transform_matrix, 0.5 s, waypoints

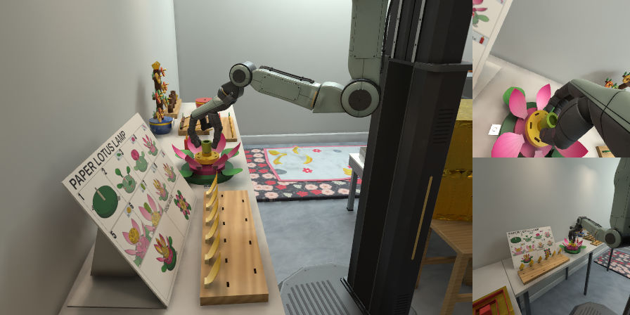R 458 -220 114, 0 -2 -100, 85 -53 1, 38, tips 20 26 149, 31 83 150, 8 84 150, -14 52 68. Base. Camera 572 877 517, -18 -91 -38, -98 20 0
matrix: 0.529 0.849 0.004 0.458 0.849 -0.528 -0.017 -0.220 -0.012 0.012 -1.000 0.114; gripper: 0.038; thumb: 0.020 0.026 0.149; index: 0.031 0.083 0.150; middle: 0.008 0.084 0.150; ring: -0.014 0.052 0.068
base: 0.000 0.000 0.000

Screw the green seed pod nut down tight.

matrix: 0.527 0.850 0.004 0.451 0.850 -0.527 -0.007 -0.200 -0.004 0.007 -1.000 0.115; gripper: 0.039; thumb: 0.020 0.027 0.149; index: 0.031 0.084 0.150; ring: -0.014 0.048 0.079
